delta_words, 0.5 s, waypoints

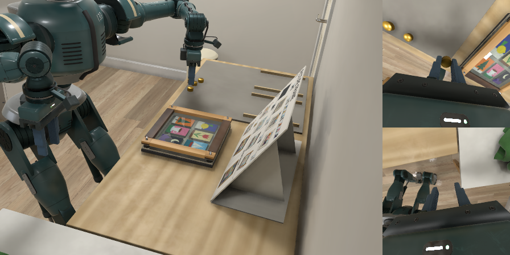R -292 529 787, 2 100 1, -25 2 -97, 40. L 41 593 1354, 0 100 0, 5 0 -100, 23. Base. Camera 1504, 4 51 86, 100 -7 0

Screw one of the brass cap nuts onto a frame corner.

R right 0 L right 34 near 204 cw 4 close 23 B500500500
